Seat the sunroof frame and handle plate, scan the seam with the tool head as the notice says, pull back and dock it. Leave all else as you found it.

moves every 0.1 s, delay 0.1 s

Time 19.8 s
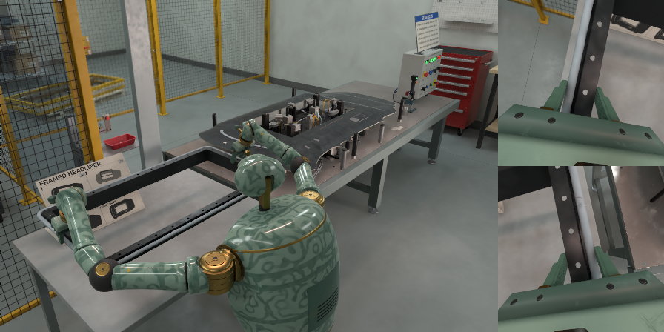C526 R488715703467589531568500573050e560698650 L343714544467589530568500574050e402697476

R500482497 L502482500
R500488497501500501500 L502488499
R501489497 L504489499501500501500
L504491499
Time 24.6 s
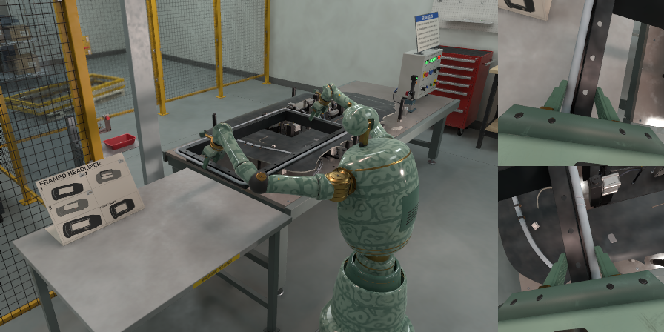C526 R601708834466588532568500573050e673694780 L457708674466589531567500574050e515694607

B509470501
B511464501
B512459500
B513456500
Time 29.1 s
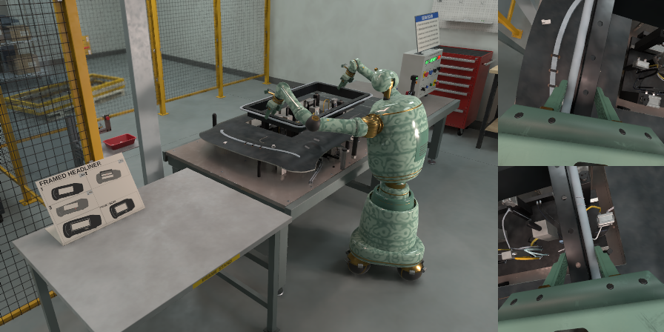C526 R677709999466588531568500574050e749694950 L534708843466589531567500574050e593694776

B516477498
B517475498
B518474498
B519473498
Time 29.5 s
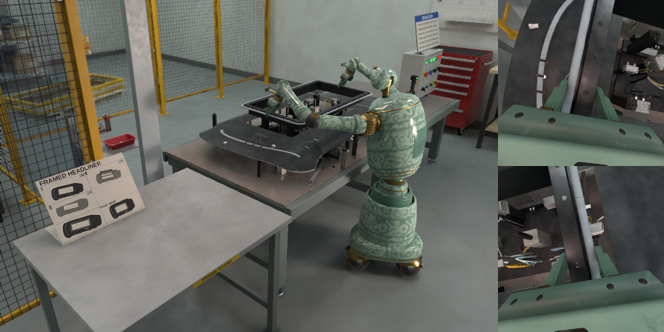C526 R679709999466588532568500573050e751694962 L535708854466589531567500574050e594694789

B519472498
B519472498
B518473498
B517475498
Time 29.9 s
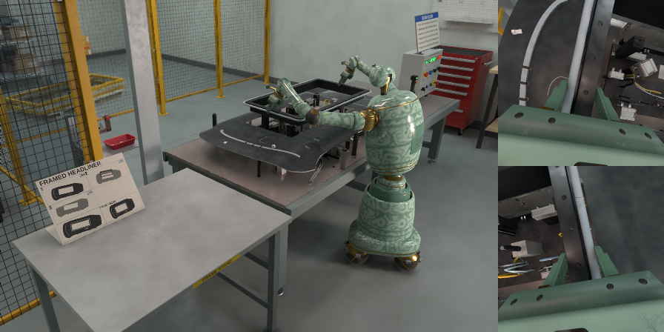C526 R682709999466589532568500573050e754694977 L537708870466589531568500574050e596694804

B516477499
B514479499
B512482498
B510485499
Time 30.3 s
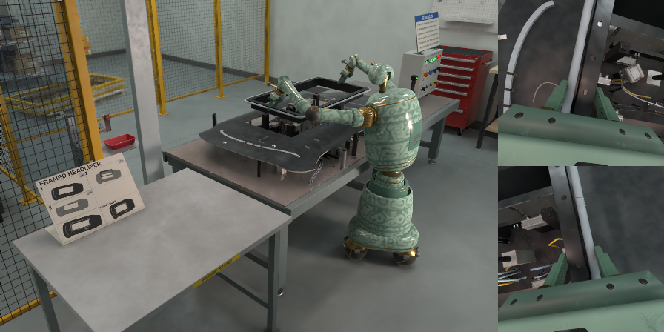C526 R685709999466588532569500573050e756694989 L539708884466589531568500573050e598694817

B508489499
B505493499
hold
hold
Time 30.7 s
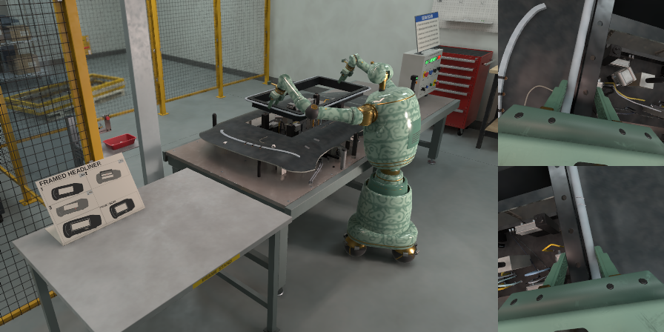C526 R687709999466589532569500572050e758694995 L541708892466589532568500573050e598694824

hold
hold
hold
hold
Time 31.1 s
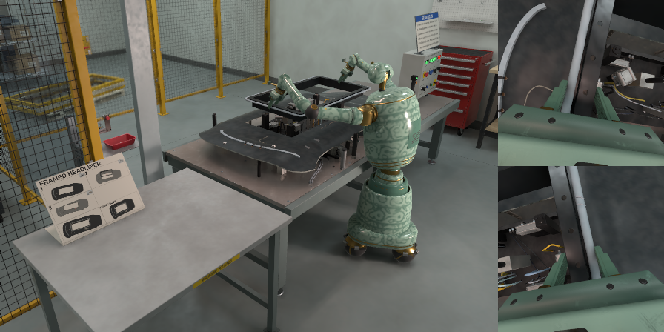C526 R687709999466588532569500572050e758694995 L541708892466589532568500573050e598694824

hold
R498494499 L501495500
R495497501 L498497502
R490501504500500500500 L494501505500500500500
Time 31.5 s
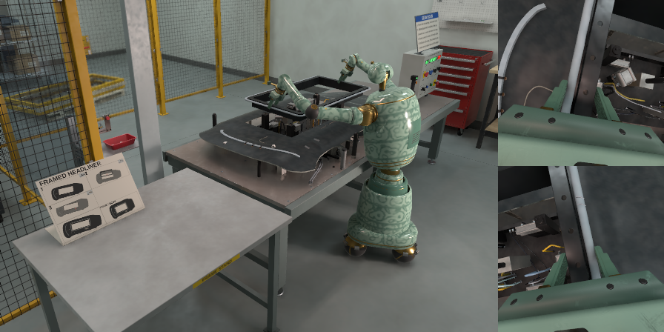C526 R686709999466588532569500572050e757694995 L540708892466589532568500573050e598694824

R486505507 L491506507
R482512510500500500500 L488512509500499500500
R482518511500500499500e478501497 L487518511
R484522510500500499500e480504497 L488522510500500500500
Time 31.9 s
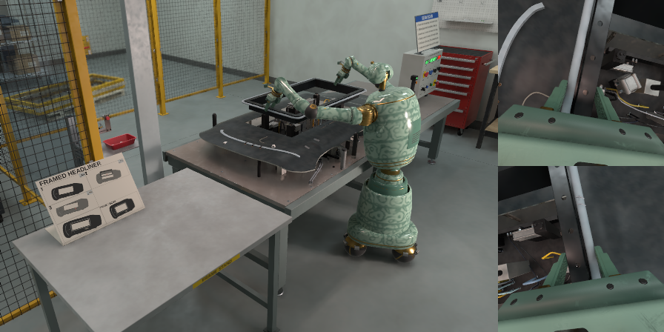C526 R679716999466589531568501573050e750695995 L534715896467589531568500573050e598695829

R488524507e485509498 L492525508
R493525504e491512500 L496525505500500500500
R496523501500500499500e495512498 L499523504499500500500
R499519499e497510500 L501519502
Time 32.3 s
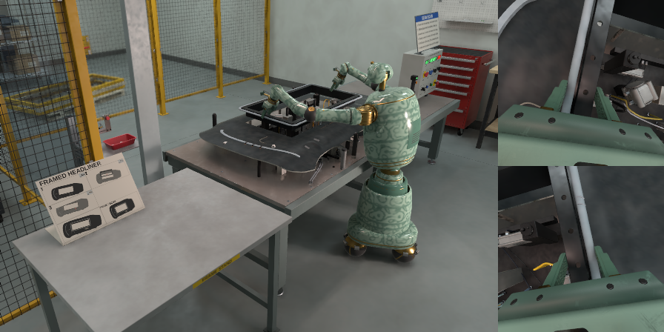C526 R674728999467589530568501573050e743699994 L530727899467589531568500574050e598701834

R500515498e500509500 L502515500500500500500
R500511497e501508500 L503511499
R501507497e501505501 L504507499500500500500
R501504497e501503501 L504504500
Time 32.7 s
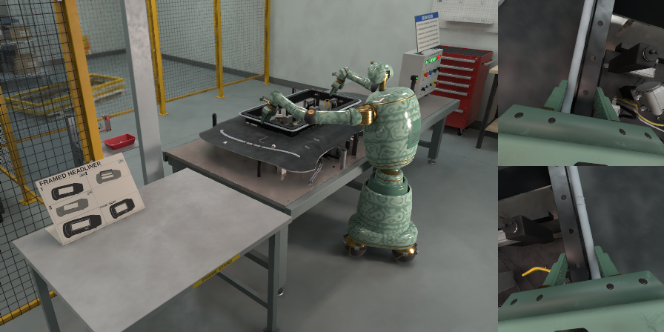C526 R674739999467590529568501573050e743704994 L529738900468590530568500574050e598705835

R500501497 L503501500
R500498497 L503498500
R500496497 L503496500
L503494500
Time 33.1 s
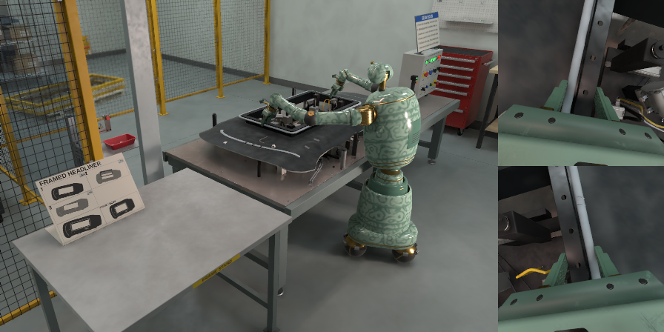C526 R674742999468590529568501573050e744706994 L529741900468590529568500574050e598708834

hold
hold
R500494497 L503494500
R500496497 L503496500
R500499497 L503499500
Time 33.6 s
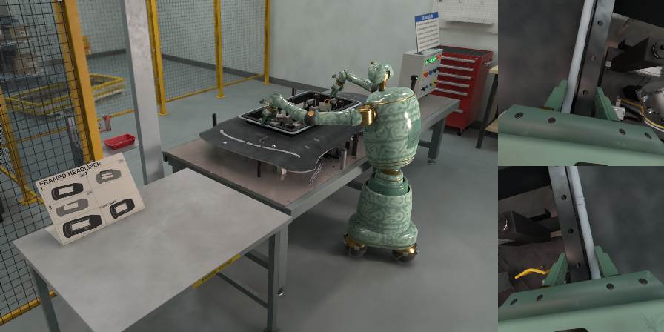C526 R674742999468590529568501573050e744707994 L530741900468590529568500574050e598708834

R500501497 L503501500
R500504497 L503504500
R500505497 L503506500
R500505497 L503505500
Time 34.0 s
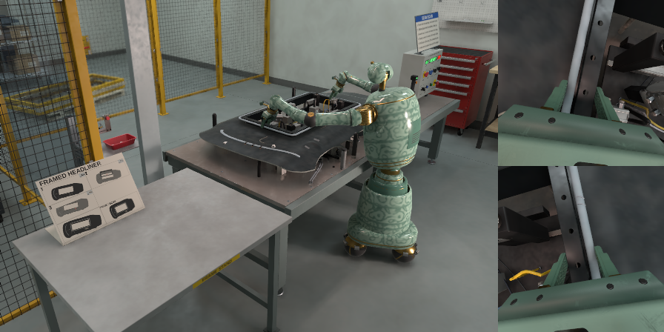C526 R674745999468590529568501573050e744709994 L529744900468590529568500574050e598710834

R500503497 L503502500
R500499497 L503499500
R499499498501500500512 L503500500501500501512
R499499498
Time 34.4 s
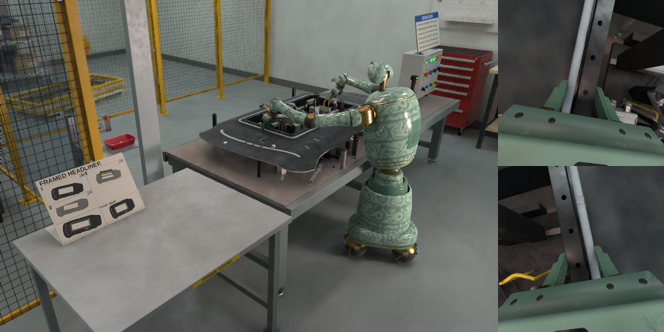C526 R674750999468590529568501573050e745711994 L529749900468590529568500574050e599712834

hold
hold
hold
hold
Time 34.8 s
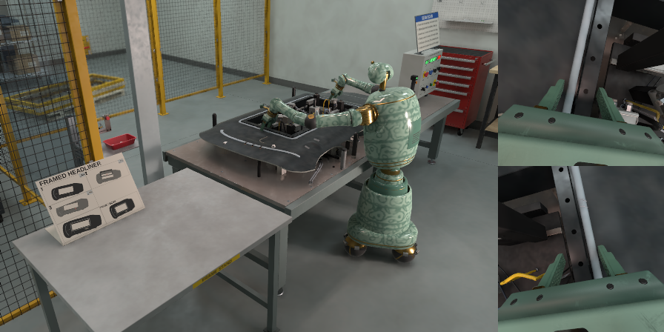C526 R673750999468590530568500573062e744711993 L530749899467590530567500574061e599712833

hold
hold
R502498500
R503498500
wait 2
R502493499 L503493501
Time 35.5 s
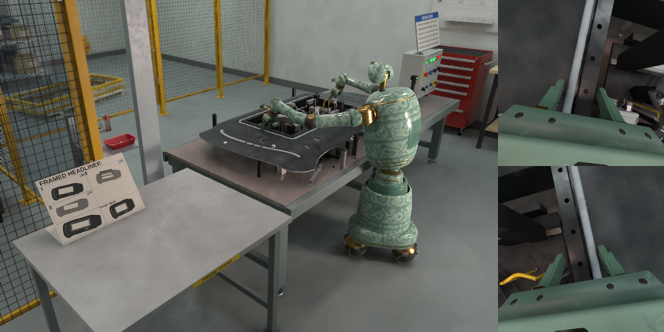C526 R674750999468590530568500573063e744711994 L530749899467590530568500574061e599712833

R503486499 L504486501
R505476497 L506475499
R507469494500499500500 L508467497500500500503
R510467489500496501500 L509466490501500501500
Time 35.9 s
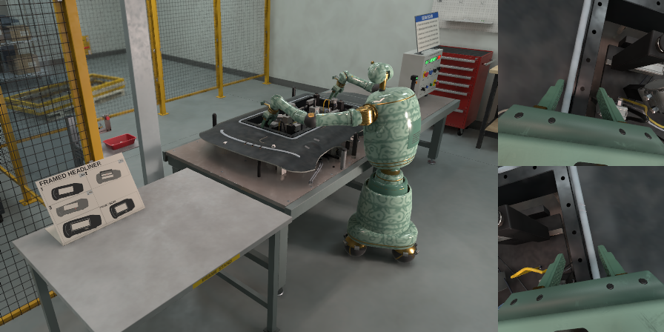C526 R675744999468590530568500573062e746708994 L531744900467590530568500574062e598710832

R512470484500493503507 L513468486502500502503
R516476478501489504500 L518475481503500503500
R520484473501486505511 L522482478504500504504
R522489470501484505500 L524487475505500504500
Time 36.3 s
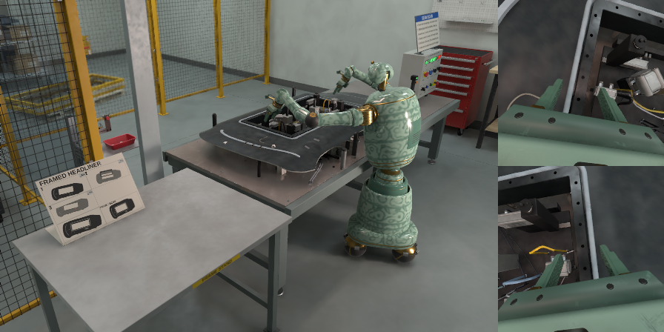C526 R680732999462588528560501580069e756705995 L536731894464588532568501574067e598706822

R523492469501483505505 L525489474505500504504
R524493469501482506500 L526490474505500505500
R524492468500482506505 L526490474505501505504
R524492468500482506500 L526490474506501505500
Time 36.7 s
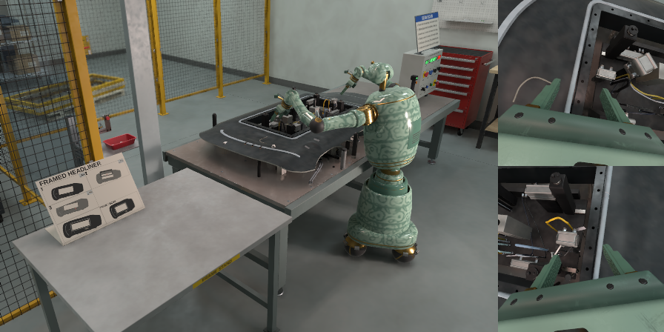C526 R689728999449584519539503592080e776707993 L547726883457582538567501574075e602707803

R523492468501483506505 L525490474506500505503
R524492467501483506500 L525490473505500505500
R525492467501482506505 L526490474505500505504
R525492468501482506500 L526490474505500504500
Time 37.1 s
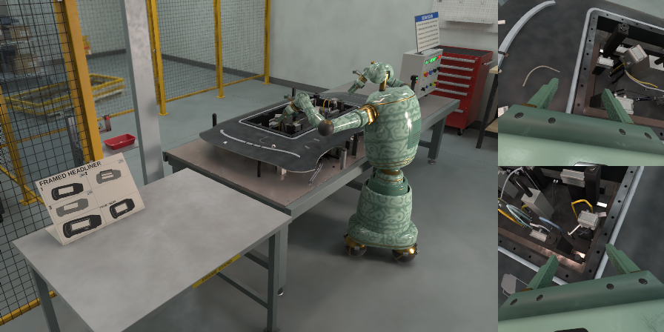C526 R701724999437578505511503599095e792706987 L559721870449573546567501574086e611704784

R524492469501483506505 L525490475505501504504
R521493472500485506500 L522491477505501504500
R518494476500487505500 L519493481504500503500
R513495483500490503500 L514495487503500502500
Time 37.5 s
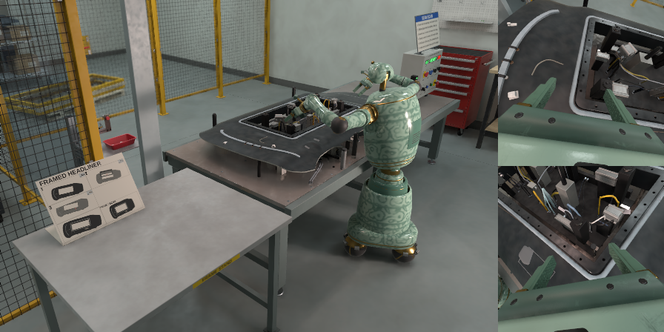C526 R710720999431572491487500599100e806699979 L569717860445566551568500574090e626694768

R508497490500494502500 L508497492
R504499495500497501500 L503498496
L501500499500500500500
hold
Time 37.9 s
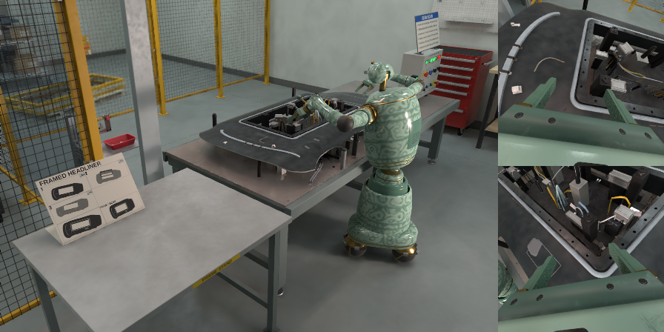C526 R713719999430570486479499598100e811696975 L572715857444564552568499574090e633691764

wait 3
R500500500
R499500500
hold
hold
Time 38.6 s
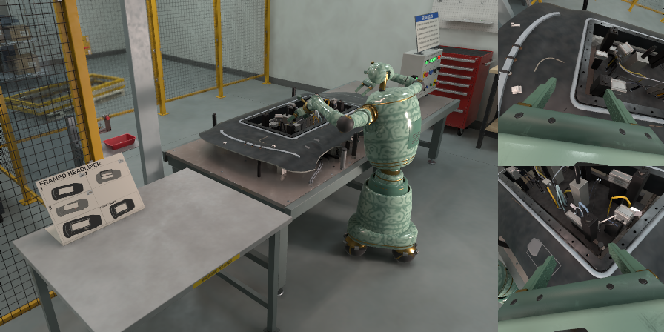C526 R713720999430570486479500598100e811696975 L572716857444564552568500574090e633691764

L501499499
hold
B500499500
B498496500
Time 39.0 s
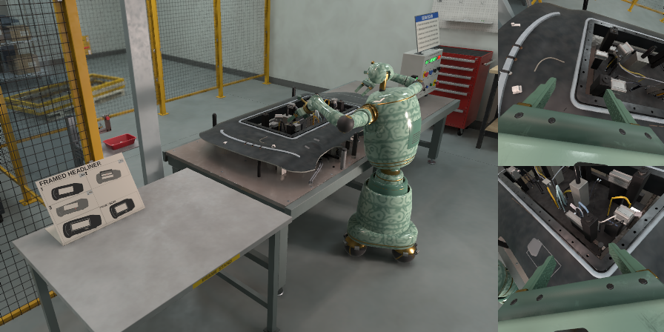C526 R713720999430570486479500598100e810696975 L572715857444564552568500574090e633691764

B495491500
B492486500
R502500500 B490481500
B488477500
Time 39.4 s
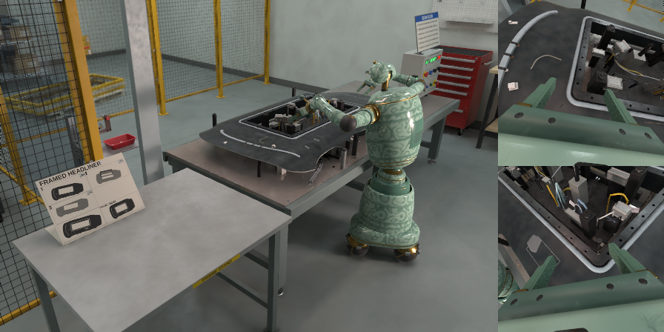C526 R718720999430570486479500598100e814696976 L577716859444564552568500574090e637691765

B485473500
B483469500
B481466501
B480463501
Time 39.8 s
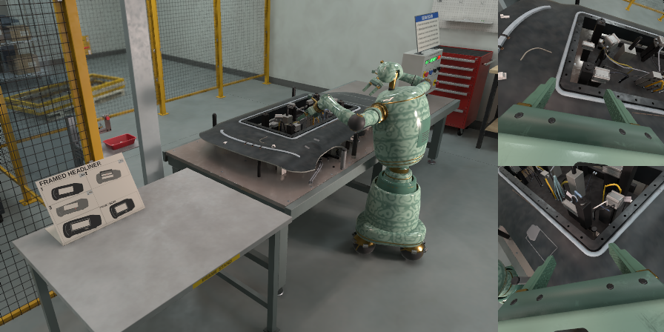C526 R732720999430570486479500598100e827696981 L591715863444564552568500574090e650691769

B478459500
B476457500
B475455500
B475454500
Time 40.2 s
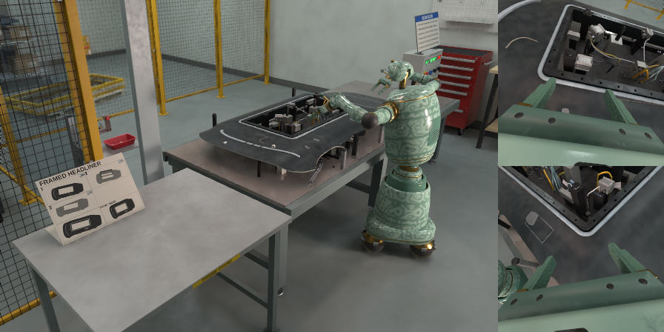C526 R748720999430570485479500598100e846696987 L608716869444564552568500574090e669691775

B475453500
B474452500
B474453501
B475453501
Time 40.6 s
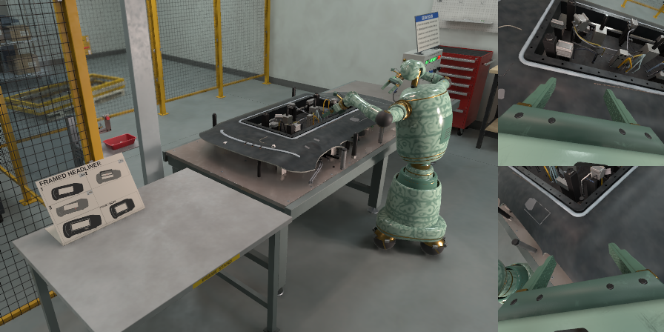C526 R774720999430570485479500598100e868696995 L633715878444564552568500574090e691691783

B475454500
B476456500
B477458500
B478460500
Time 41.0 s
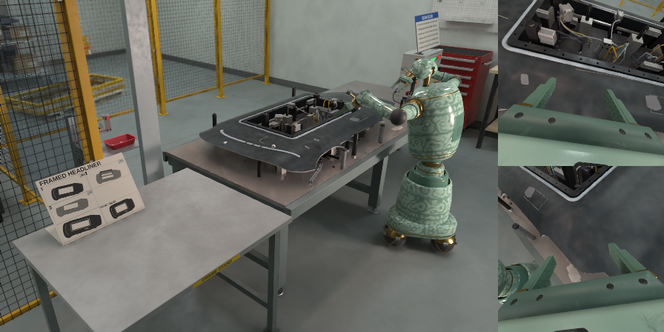C526 R795720999430570485479500598100e890696999 L654715885443564552568500574090e713691790

B480463500
B482466501
B484470501
B486474500
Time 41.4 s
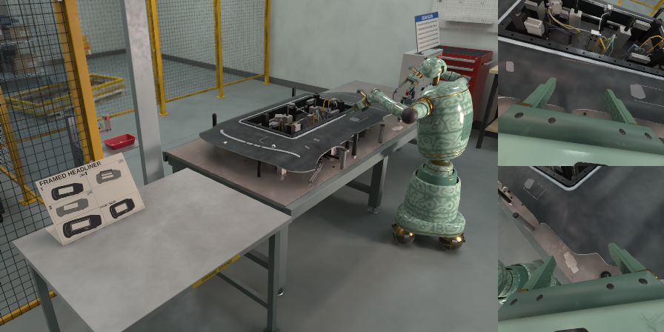C526 R810720999430570485479500598100e907696999 L669715890443564552567500574090e731691796

B488478500
B490483500
B493488500
B496492500
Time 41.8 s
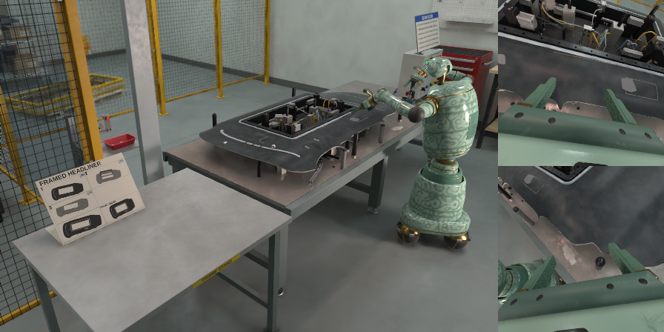C526 R820720999430570485479500598100e918696999 L680715893443564552567500574090e741691800

hold
hold
hold
hold
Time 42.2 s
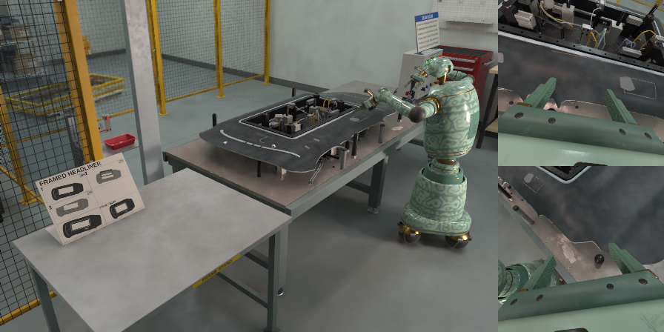C526 R822720999430570485479500598100e920696999 L682715894443564552567500574090e744691801

hold
R500504496500499500500
R499509491500498500500
R499517485500497501500
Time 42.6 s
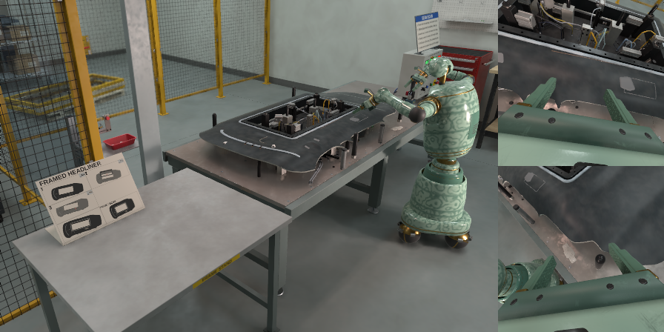C526 R822721999431570485478499597100e920696999 L682715894443564552567500574090e743691801

R499525478499495501500
R498532472499493501500
R497536468500493501500
R497538467499492502500
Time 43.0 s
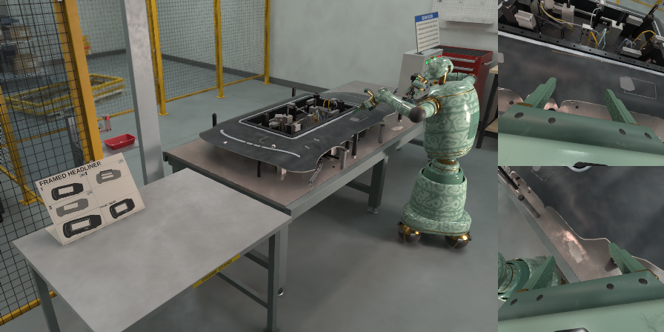C526 R821733999431569478470500595100e922695999 L682715894443564552567500574090e743691801

R497538468499492502500
R495539472499492501500
R493539477499492501496
R490539483499492501500
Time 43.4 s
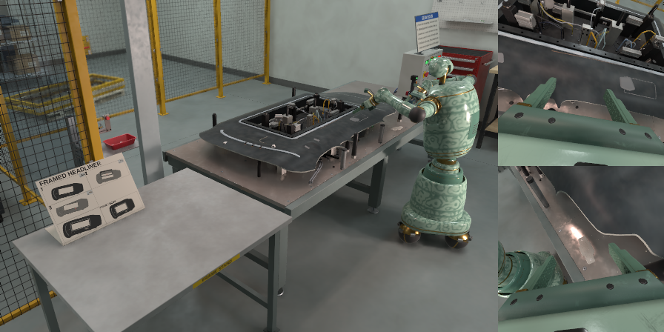C526 R819750999433567469459500591099e922695999 L682715894443564552567500574090e743691801

R489539488500492501497
R488539491500492501500
R488538491499492501497
R489533493499493501500
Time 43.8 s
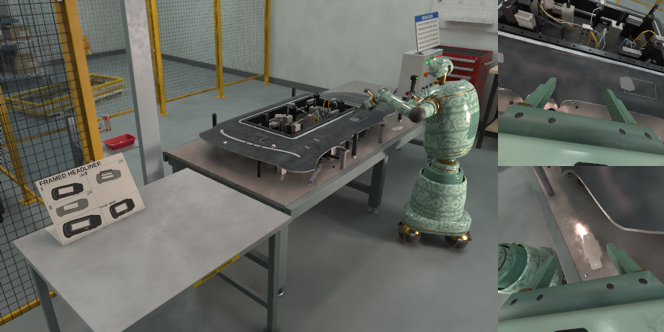C526 R814768999436565460448500585089e915705999 L682715894443564552567500574090e743691801

R491528494500495501500
R494520495500497501500
R496512497500498500500
hold
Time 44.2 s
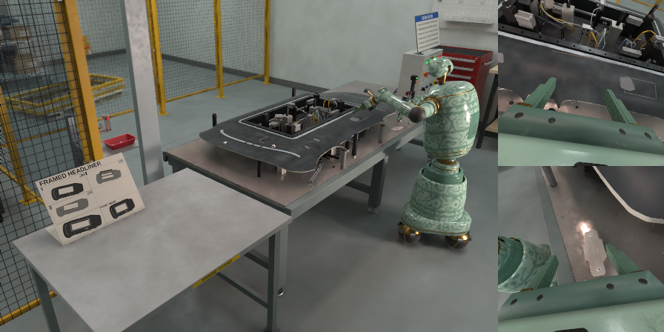C526 R810779999438564455442500581090e909714999 L682715894443564552567500574090e743691801

hold
hold
R498502500
R495505501501500500491
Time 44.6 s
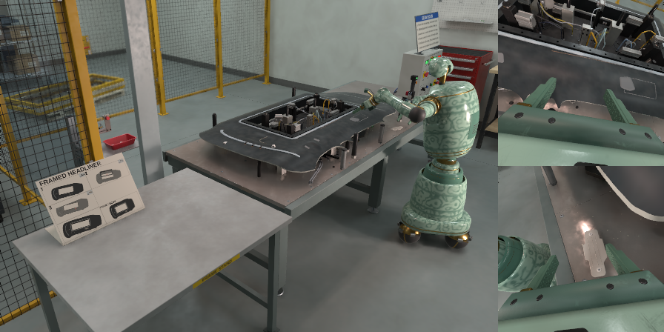C526 R810780999438564455441501581090e908715999 L682715894443564552567500574090e743691801

R491509502
R488511502500499501491
R486515502e483512506
R485516502
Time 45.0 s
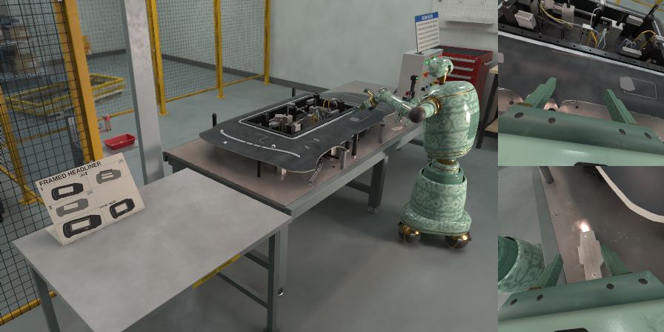C526 R805784999438564454440500580071e904719999 L682715894443564552567500574090e743691801

R487515502501500500500
R492513501
R496510500
R498507500
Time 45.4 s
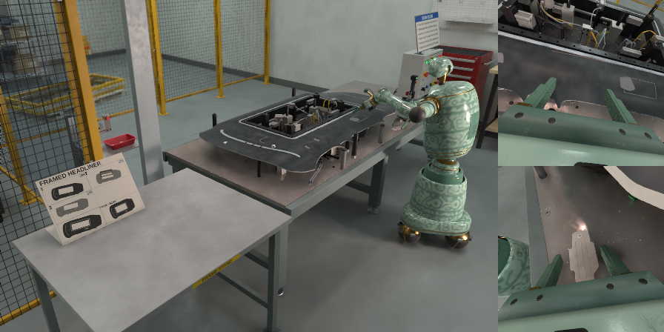C526 R800791999438564454440500580071e898723999 L682715894443564552567500574090e743691801

R499505499
R499505499501500500497
R499506499501500500460
R499506499501500500460
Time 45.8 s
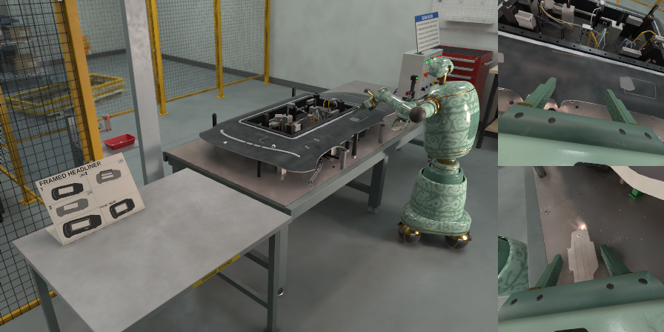C526 R800791999439564454440500580060e897724999 L682715894443564552567500574090e743691801

R498505501501501500490
R498505501502501500490
R498505501502501500490
hold
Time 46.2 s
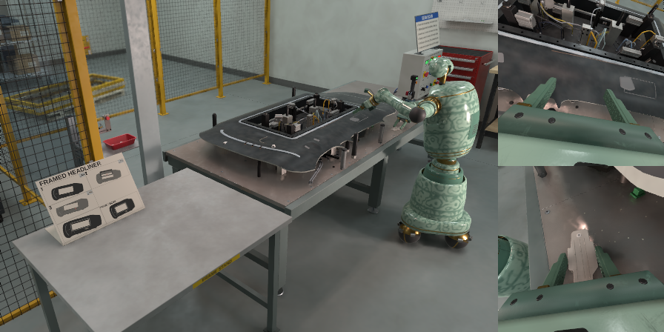C526 R800791999439564454440500580052e897724999 L682715894443564552567500574090e743691801

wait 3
R498502501
R499499500
R502491498501500501500
R506482494
R510475490
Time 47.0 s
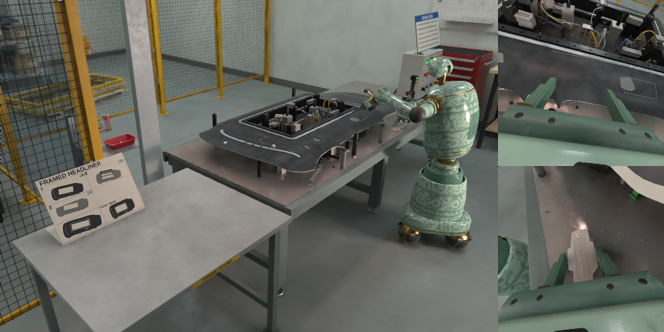C526 R800790999438564455440499580052e898723999 L682716894443564552567500574090e743691801

R512471487
R511467486
R509463485
R504458486
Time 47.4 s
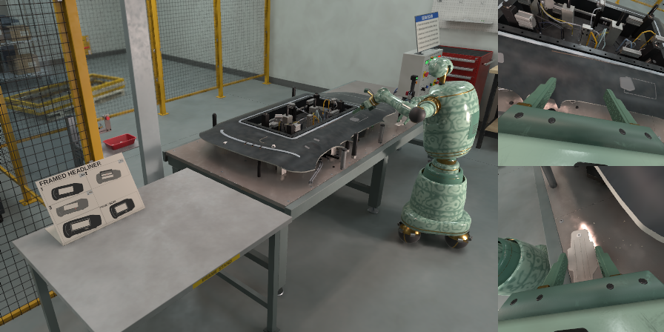C526 R805778999438565455440499580052e905716999 L682715894443564552567500574090e743691801

R499454487
R495452488
R491453489499499500500
R483459488
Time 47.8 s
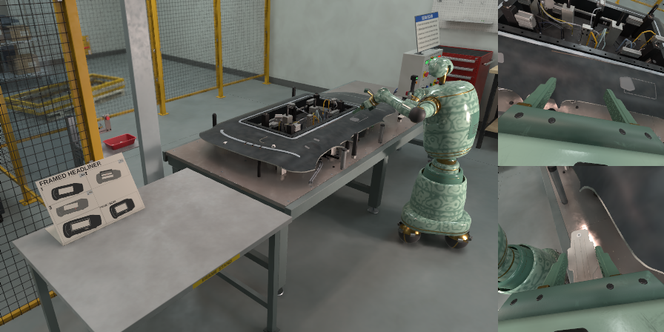C526 R805758999438565455440499580052e910709999 L682715894443564552567500574090e743691801

R474466486500498501500
R464473485501498502500
R458480484501498502500e454511518
R455485483501497501500
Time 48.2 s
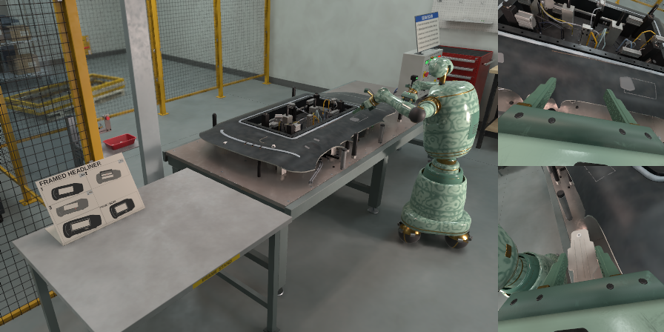C526 R794743996439564453438498579052e900711999 L682715894443564552567500574090e743691801

R453488483502497502500
R452492483502498502500
R451496483502498502500
R451500483502498502500
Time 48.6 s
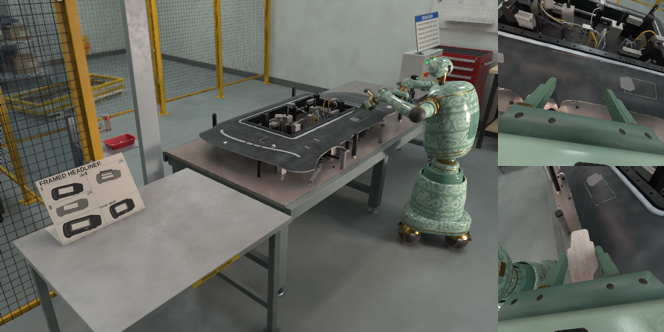C526 R776738989440564452435496576052e875715999 L682715894443564552567500574090e743691801

R451502483502498502500
R451503483502497502500
R451504483502497502500
R451504483502498502500
